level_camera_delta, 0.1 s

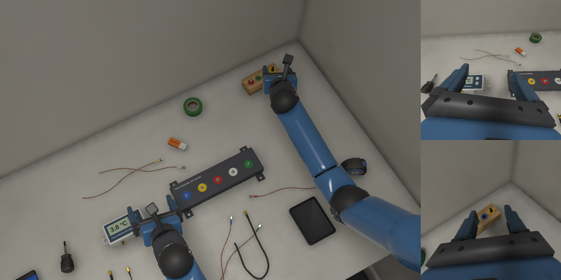R 144 1216 759, -1 59 81, 100 0 1, 59. L -214 1140 308, -39 59 70, 92 20 35, 94. Base. Camera 1318, -5 92 40, 100 5 0

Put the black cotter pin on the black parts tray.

R499507512500500500471 L500500500 B500500500
